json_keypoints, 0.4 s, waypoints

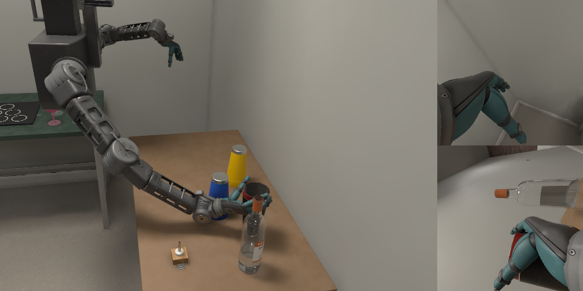R 689 -525 206, 74 29 60, 36 -93 2, 96, tips 15 -13 123, 21 105 124, 4 107 125, -12 106 121. L 439 450 335, 13 -4 -99, -55 -84 -4, 96, tips 15 12 123, 21 -106 124, 4 -106 125, -13 -107 122. Base. Camera 387 -1527 956, 14 86 -50, 99 -13 6
{"right": {"points": [599.7, -560.2, 133.8, 668.3, -470.8, 205.0, 709.5, -579.2, 206.9], "thumb": [14.7, -13.4, 122.6], "index": [21.2, 105.3, 124.3], "middle": [3.7, 107.4, 125.4], "ring": [-12.0, 105.8, 121.5]}, "left": {"points": [422.9, 455.8, 454.0, 407.2, 401.9, 333.1, 470.5, 499.0, 337.2], "thumb": [15.0, 12.0, 123.1], "index": [21.1, -105.6, 124.2], "middle": [4.0, -106.2, 125.3], "ring": [-12.6, -106.9, 121.5]}, "base": [0.0, 0.0, 0.000]}

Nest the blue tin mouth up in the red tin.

{"right": {"points": [529.8, -560.4, 148.4, 576.8, -497.6, 256.2, 628.6, -597.9, 229.7], "thumb": [15.0, -12.9, 123.2], "index": [21.2, 105.7, 124.5], "middle": [3.7, 106.9, 125.5], "ring": [-11.8, 106.6, 121.3]}, "left": {"points": [422.8, 455.8, 453.9, 407.0, 401.9, 333.0, 470.3, 499.1, 337.1]}, "base": [-0.1, 0.1, 0.000]}
